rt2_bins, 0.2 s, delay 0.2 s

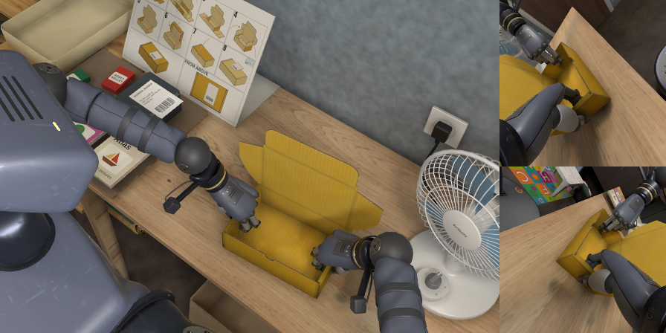R 500 -195 42, 24 -5 -97, -19 98 -10, 5, tips 16 54 122, 23 75 125, 7 73 124, -10 44 58, -22 42 51. L 461 47 36, 20 13 -97, -12 99 11, 7, tips 15 -42 124, 23 -65 124, 6 -64 124, -10 -44 56, -22 -42 51. Base. Camera -30 -393 1116, 46 38 -80, 64 -77 1

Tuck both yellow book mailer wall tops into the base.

0 128 128 124 130 129 128 255 128 128 128 128 128 128 128 128 128 128 128 127 128 128 128 128 128 125 128 128 127 254 128 127 127 129 127 128 128 127 128 128 128 128 128 128 128 128 128 128
